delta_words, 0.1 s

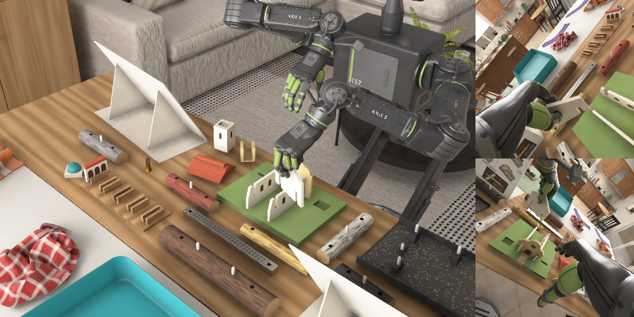R 196 781 1402, -2 100 0, -69 -1 -73, 96, tips 15 -12 123, 21 106 124, 4 106 125, -13 107 122, -28 104 102. L 123 816 1117, 0 100 -2, 90 1 44, 3, tips 16 -37 124, 23 -56 126, 7 -56 125, -10 -43 56, -22 -42 51. Base. Camera 1789, 0 57 82, 100 0 0

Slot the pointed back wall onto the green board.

R left 2 down 1 away 1 tipaway 0 L left 11 down 4 away 17 ccw 5 tipleft 1 close 3t502488496i499506498m499505498r500500500l501500501
